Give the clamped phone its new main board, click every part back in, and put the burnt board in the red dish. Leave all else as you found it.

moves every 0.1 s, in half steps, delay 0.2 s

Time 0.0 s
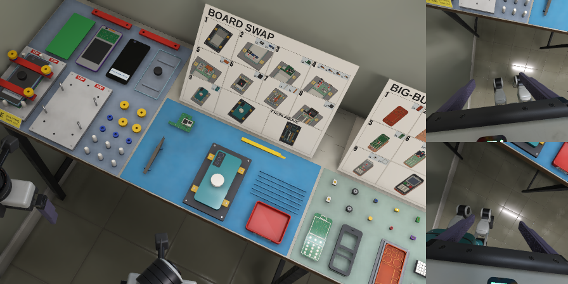C565 R485767276500600500599500488128e538698222 L405758320500600500599500488128e338703288

hold
B503500499
B512500498
B524500496
B536500495
B546500493
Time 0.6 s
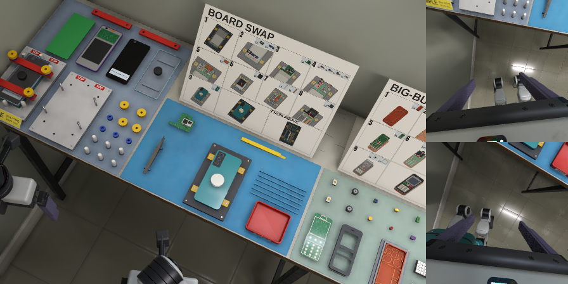C565 R486767280500600500599500487128e538698226 L407758325500600500599500488128e339703294

B553499492
B559499491
B562500490
B563500490
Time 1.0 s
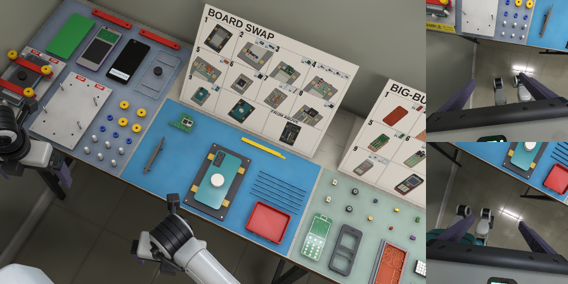C565 R491767302500600500599500485128e542698246 L413758348500600500599500486128e344703319

B561499490
B557499491
B551500492
B543500493
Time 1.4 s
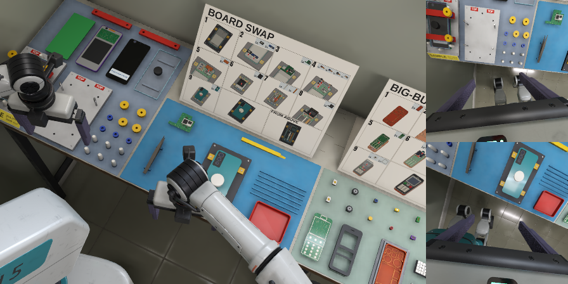C565 R497767327500600500598500482128e546698270 L420758376500600500598500482128e351703348

B533500495
B522500496
B510500498
hold
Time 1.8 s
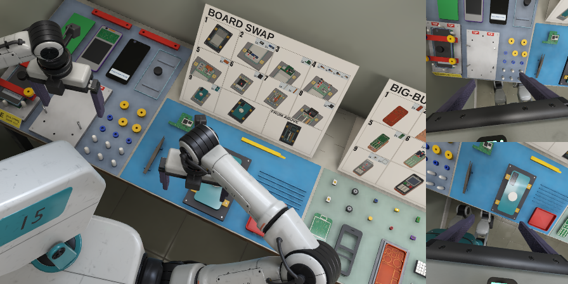C565 R501767341500600500598500480128e549698283 L425758391500600500598500481128e356703365

hold
hold
hold
hold
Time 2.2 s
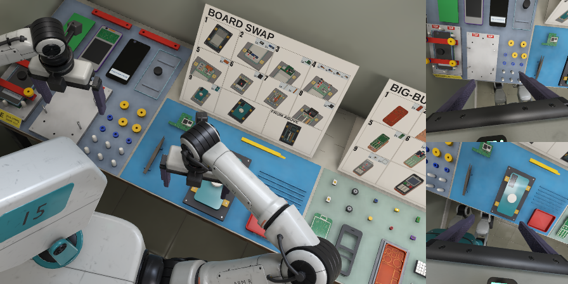C565 R501767341500600500598500480128e549698283 L425758391500600500598500481128e356703365

hold
R500498500 L500498500
R500492500e500492500 L500492500e500492500
R500480500e500478500 L500478500e500478500
R500466500e500464500 L500466500e500466500
R500456500e500458500 L500456500e500458500
